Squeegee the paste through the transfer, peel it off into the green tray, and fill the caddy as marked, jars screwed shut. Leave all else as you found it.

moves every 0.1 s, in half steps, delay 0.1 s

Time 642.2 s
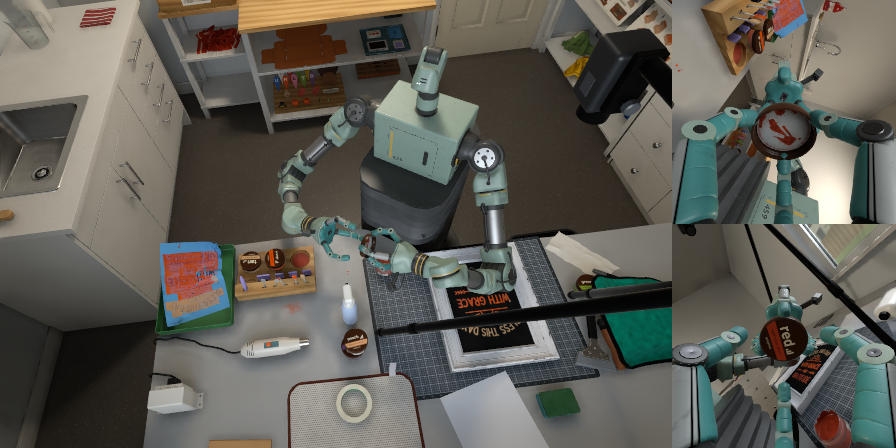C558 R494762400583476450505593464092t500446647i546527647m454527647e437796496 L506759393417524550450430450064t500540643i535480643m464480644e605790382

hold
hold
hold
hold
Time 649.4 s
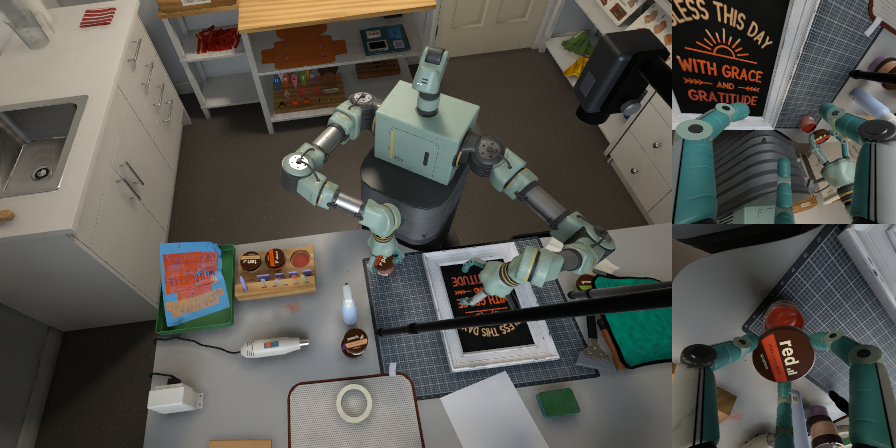C558 R517795401500600500534500406065t500461646i535521646m465521646e456721435 L578766362468593519438495422089t500552647i546474647m455474647e651743381

R499498504500500500500
hold
hold
hold
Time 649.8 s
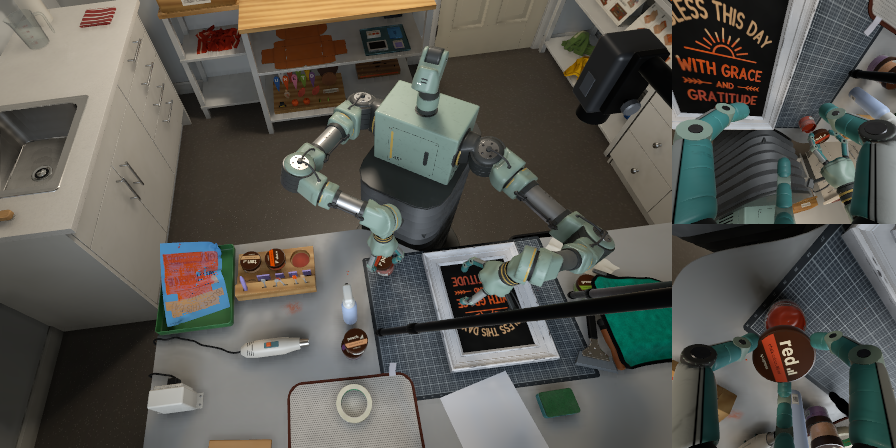C558 R517795401500600500535500406065t500461646i535521646m465521646e457720434 L577766362468593519438495422089t500552647i546474647m455474647e651743381

hold
hold
hold
hold
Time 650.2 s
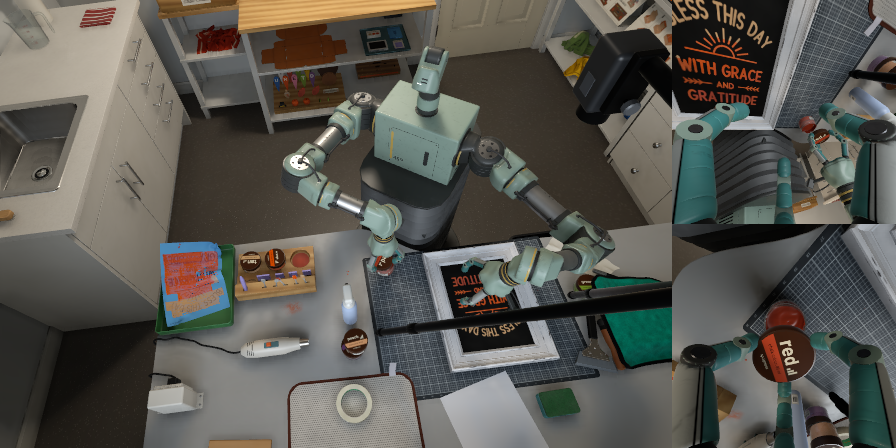C558 R517795401500600500535500406065t500461646i535521646m465521646e457720434 L577766362468593519438495422089t500552647i546474647m455474647e651743381

R499496504 L496498504
hold
hold
R497498503
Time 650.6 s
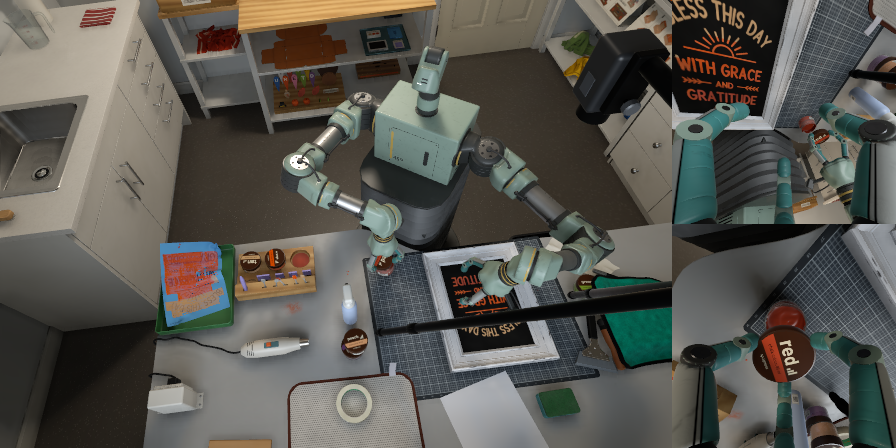C558 R517795401500600500535500406065t500461646i535521646m465521646e457720434 L577766362468593519438495422089t500552647i546474647m455474647e651743381

hold
hold
R505512515486500498500t500528490i462479481m537480482
R511526526473500497500t500531489i459478478m540478479
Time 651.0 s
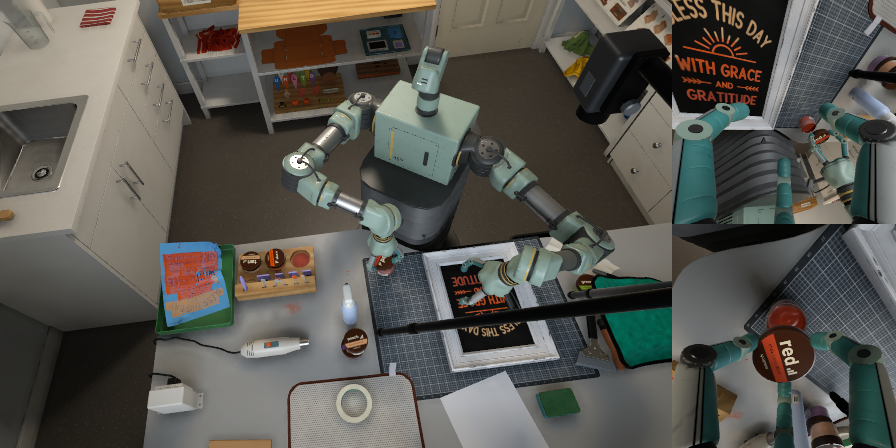C558 R516795401500600500535500406065t500461646i535521646m465521646e456720434 L577766362468593519438495422089t500552647i546474647m455474647e651743381

R515538538463500496500t500531488i458477477m541478478e474540511
R514538535464500495500e475542510
R511534524476500494500t500531488
R506526508m541477478
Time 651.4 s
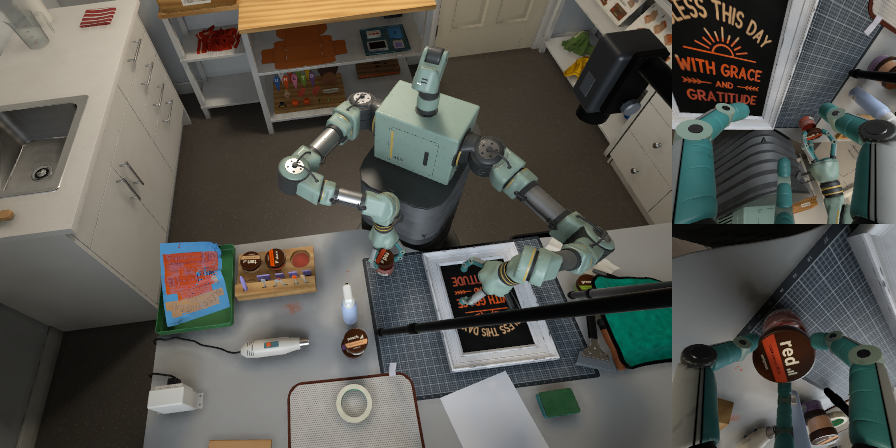C558 R519802406502598479534480408064t500461645i535521646m465521646e452726436 L577766362468593519438495422089t500552647i546474647m455474647e651743381

R504516496496500499500
R502508489500500500500
R501502487509500502500
R499500489519500503500
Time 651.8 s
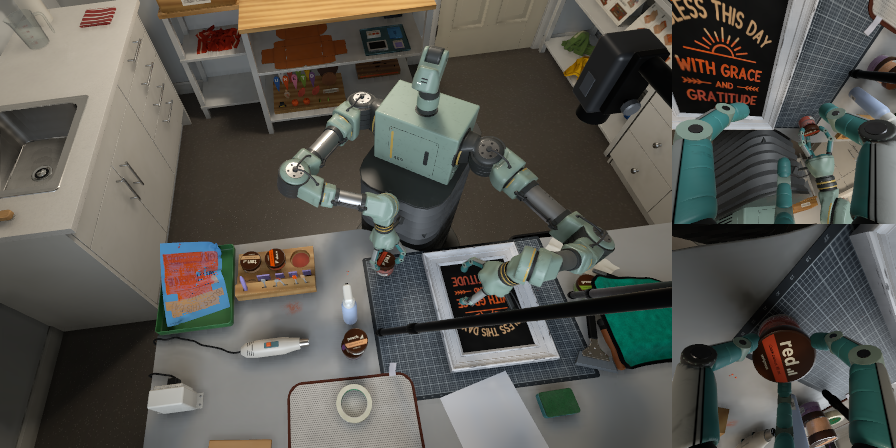C558 R520805405503597477534477409064t500461645i535521646m465521646e452729436 L577766362468593519438495422089t500552647i546474647m455474647e651743381

R501502493524500503500
R501502496523500502500
R499504499522498493500
R497502497522498488500
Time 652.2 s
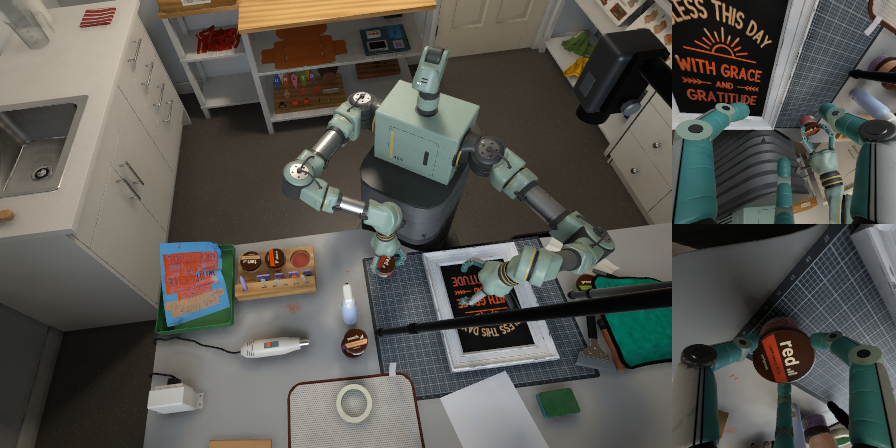C558 R520806404502600490534490407064t500461645i535521646m465521646e455728434 L577766362468593519438495422089t500552647i546474647m455474647e651743381

R497504497525500490500 L499496504
R500504497524500503500
R504506498518500516500
R506508503505498524500
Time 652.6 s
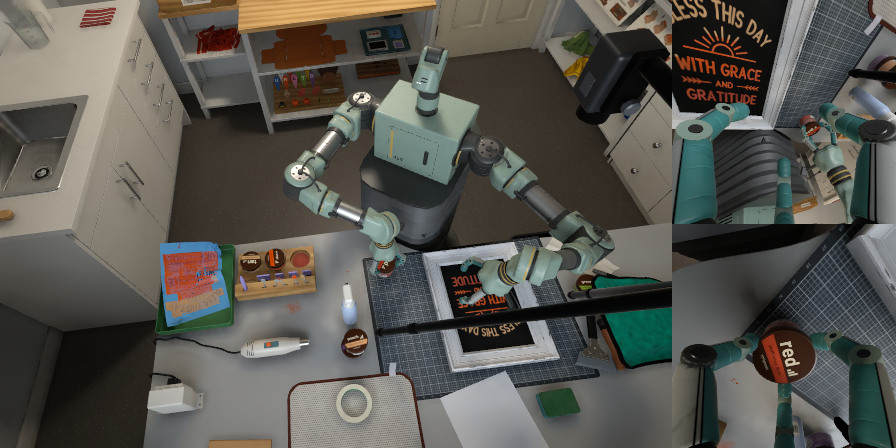C558 R520806403504600505535503406064t500461645i535521646m466521645e456729433 L577765362468593519438495422089t500552647i546474647m455474647e651743381

R505508507491498522500m540478480
R503506511479498514500
R499504510477500495500
R495504509482500484500
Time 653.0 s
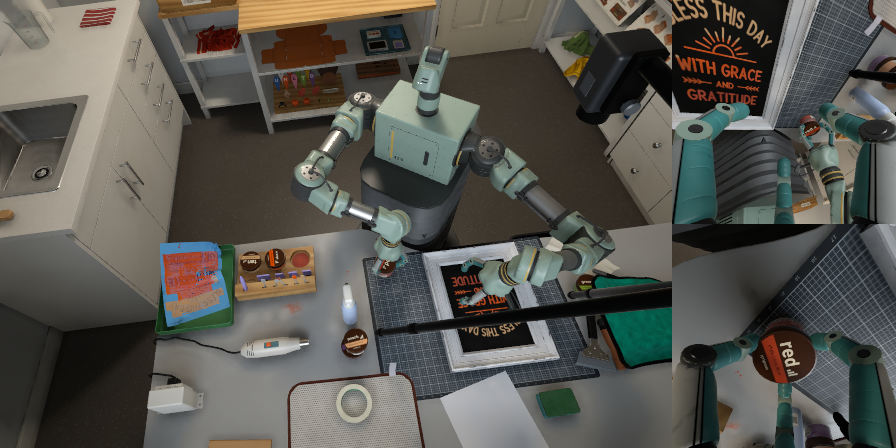C558 R520806403492600498535501406064t500462645i535521646m466521645e463725430 L577766362468593519438495422089t500552647i546474647m455474647e651743381

R494504503498500485500
R497506500512500492500
R500510497
R500514500508500500500
